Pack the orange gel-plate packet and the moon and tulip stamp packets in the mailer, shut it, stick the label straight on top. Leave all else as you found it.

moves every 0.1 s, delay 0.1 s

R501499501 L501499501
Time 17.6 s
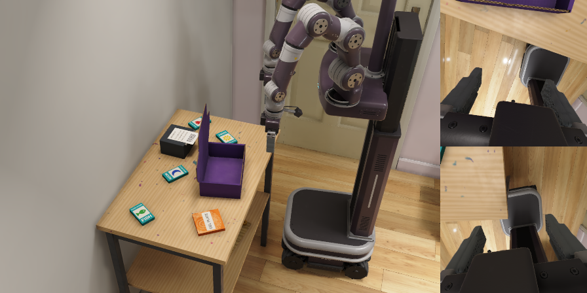C541 R550812698499600500518500598094e579693711 L547806613501600500518499598094e575686625

R501496501 L501496501
R501490501e500491500 L501489501e501491500
R502481501e500482500 L502481501e501482500
R502475500e501476500 L502475501e501476500
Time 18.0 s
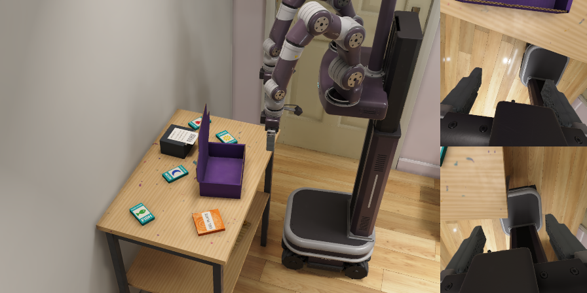C541 R549809698499600500518500598094e580692711 L547803613501600500518499598094e576684625

R501474500e502476500 L501474501e501476501
R501476501e501478501 L501475501e501477500
R501479501e500479500 L501478501e500479500
R501484501e497483499 L501484500e496483498
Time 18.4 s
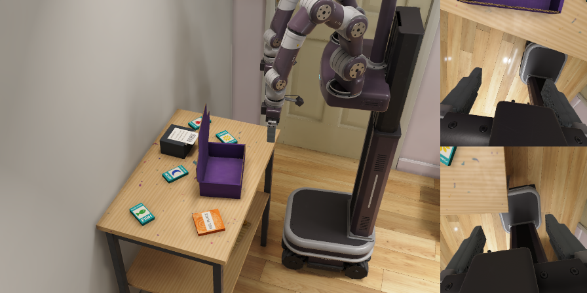C541 R550799698499600500518500598094e580682711 L547793613501600500518499598094e576674625

Re496491498 Le496491498
hold
hold
hold
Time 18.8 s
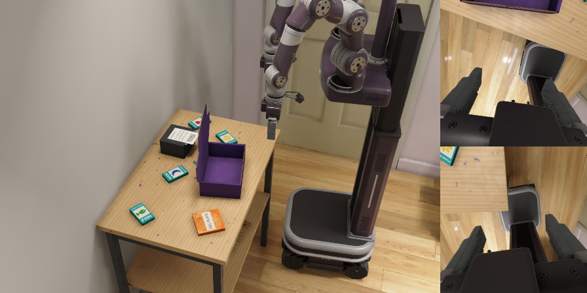C541 R549796698500600500518500598094e579677711 L547791613501600501518499598094e575670625

hold
hold
B501505499
L501499501 B502513497
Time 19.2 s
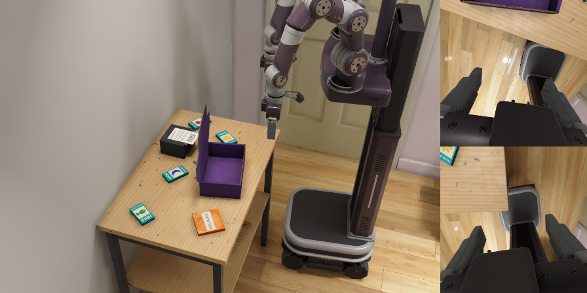C541 R550796698499600500518500598094e579677711 L547790613501600500518499598094e575670625

B504523494
B506532492
B508540491
B509547489
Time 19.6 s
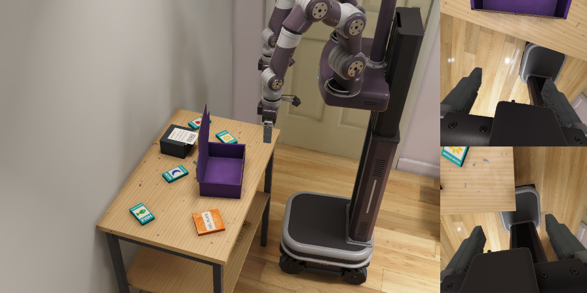C541 R546796690499600500520501598094e577677704 L543790606501600500520500598094e571670618

B511553488
B512558486
B512563485
B513566484
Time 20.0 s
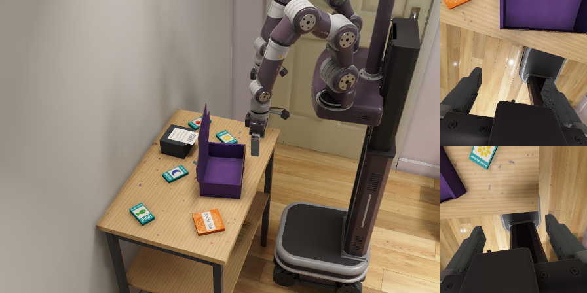C541 R538796672499600500523500597094e569677686 L531790588501600500524500597094e560670600

B513567485
B513568484
B513566484
B513564485
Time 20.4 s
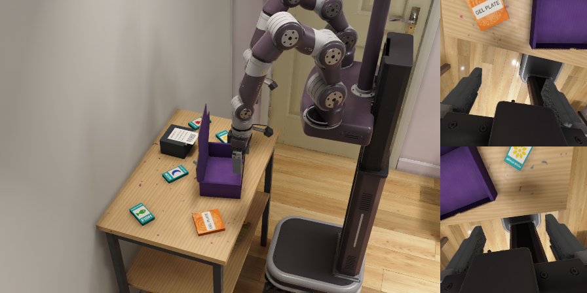C541 R526796649500600500528500596094e558677662 L515791565501600500528499596094e546670577

B512561486
B511555487
B510550488
B508543490
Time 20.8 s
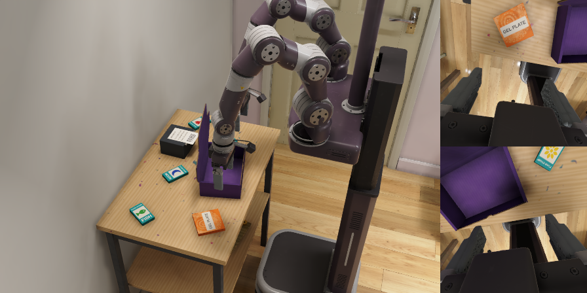C541 R515796630500600500532500595094e548677641 L501791547501600500532499595094e532670557

B506536491
B505527493
B504518496
B502509498
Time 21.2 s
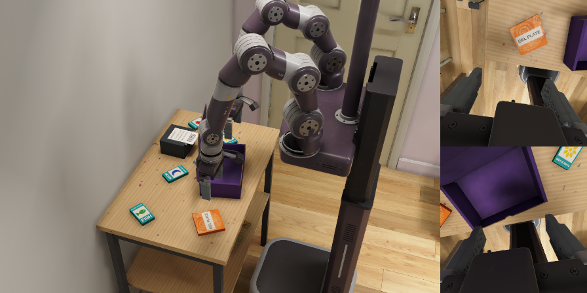C541 R509796620500600500534500594094e541677629 L493791537501600501534499594094e523670545

hold
hold
hold
hold
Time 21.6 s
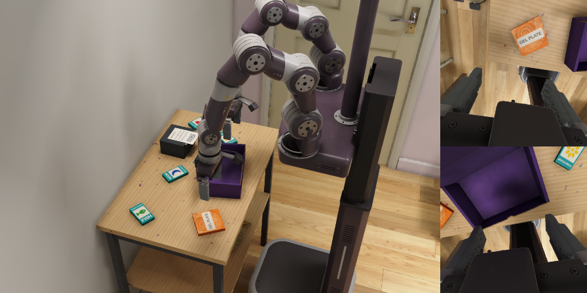C541 R509796620499600500534500594094e540677627 L492790537501600500534500594094e522670543

hold
hold
hold
hold
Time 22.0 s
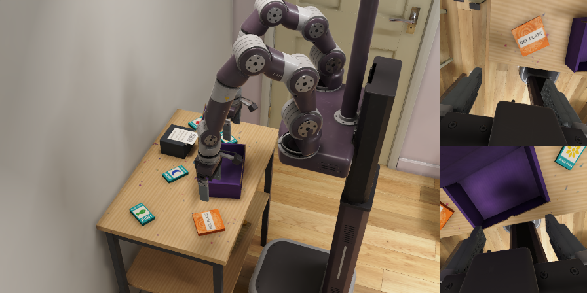C541 R508796619500600500534500594094e540677627 L492791536501600500534499594094e521670543

R502502494500498500500 L499503502500503500460
R501507485500496501500 L495509503500506500460
R499514471500493501500 L490518505501511499460
R499520459500489501500 L486525507501515498460
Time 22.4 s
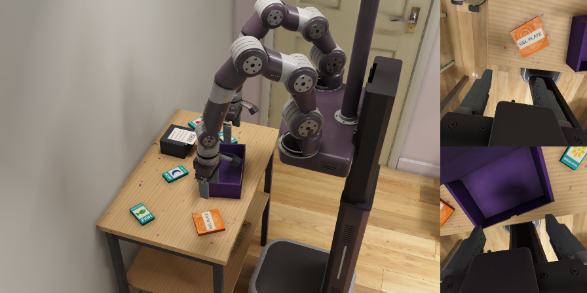C541 R508798615499600500530500595094e539679625 L490793537501600500540499592054e519672543

R499524452500487502500 L484530508501518498460
R499525449500487502500 L483531509501519499475
R500526449500487502500 L483532509502519499500
R500527449499486502500 L484532509502520499500
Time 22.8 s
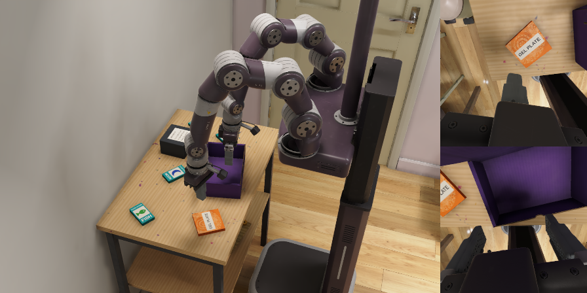C541 R507809594497600501513499599094e537688611 L483806540505600502562496578000e508682543

R499528450499486502500 L485533509502520499500
R499529450499486502500 L485533509502520499500
R498531452499486503500 L486534508502519499500
R498533454498487503500 L488534507502519499500
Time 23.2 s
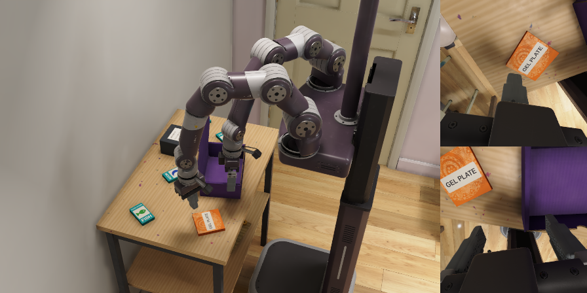C541 R507821573495600500493499600094e537702597 L476821543508600503581491558000e498696545

R498534459498487502500 L491534506502519499500
R499534467499488502500 L493532506502518500500
R499527479499491502500 L497526504502514500500
R499519488499494501500 L500519503501510500500
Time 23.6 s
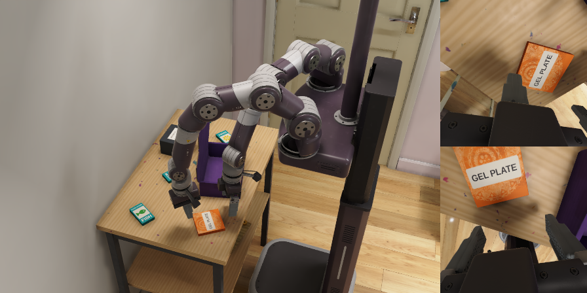C541 R506835558492600499476499597094e539719587 L472835546511599503593488534000e492711546

R500510495 L501510501501505500500
R501504499499499501500 L501503501500502501500
hold
hold
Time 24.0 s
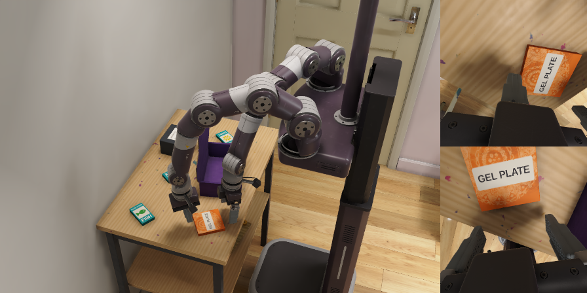C541 R505839556492600498472500596094e539726586 L472839546512599503595488527000e490717546

L501499500500500500500
L501499500
hold
hold
R502498501 L502498501
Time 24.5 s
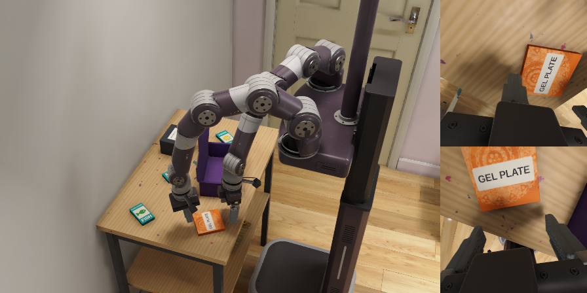C541 R505839556491600497472500596094e539725586 L472839546512599503595488527000e490717546

L502497501
R502498501
hold
hold
